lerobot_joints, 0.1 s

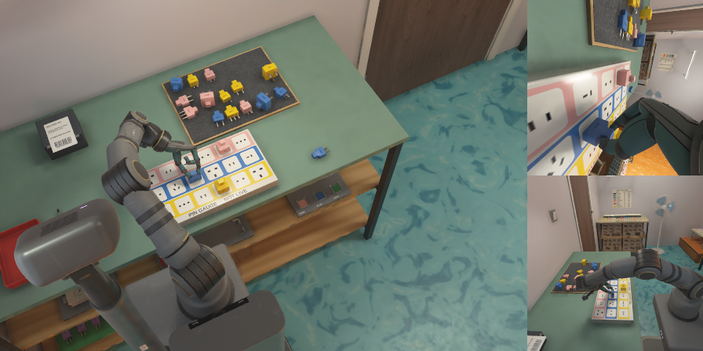R joints -23 52 -34 82 -17 86 66, 416 -108 71, -73 0 -68, 8 -99 -7, 7, tips 15 24 104, 13 53 106, 4 34 53. Torso joints 485. Base. Camera -441 36 1415, 48 -20 -85, -43 -90 -3
{"j1.pos": -22.6, "j2.pos": 51.6, "j3.pos": -33.6, "j4.pos": 82.1, "j5.pos": -16.6, "j6.pos": 85.9, "j7.pos": 65.9, "grip.pos": 9, "thumb_x.pos": 15.0, "thumb_y.pos": 23.9, "thumb_z.pos": 104.4, "index_x.pos": 12.9, "index_y.pos": 53.2, "index_z.pos": 105.6, "middle_x.pos": 4.4, "middle_y.pos": 33.9, "middle_z.pos": 53.5, "t1.pos": 485.0, "forward.pos": 0.0, "left.pos": 0.0, "turn_left.pos": 0.0}

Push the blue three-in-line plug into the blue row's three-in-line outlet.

{"j1.pos": -22.9, "j2.pos": 49.9, "j3.pos": -34.1, "j4.pos": 82.5, "j5.pos": -17.1, "j6.pos": 86.6, "j7.pos": 65.4, "grip.pos": 13, "thumb_x.pos": 14.9, "thumb_y.pos": 22.3, "thumb_z.pos": 104.4, "index_x.pos": 12.9, "index_y.pos": 56.2, "index_z.pos": 105.6, "middle_x.pos": 4.4, "middle_y.pos": 33.9, "middle_z.pos": 53.5, "t1.pos": 485.0, "forward.pos": 0.0, "left.pos": 0.2, "turn_left.pos": 0.0}
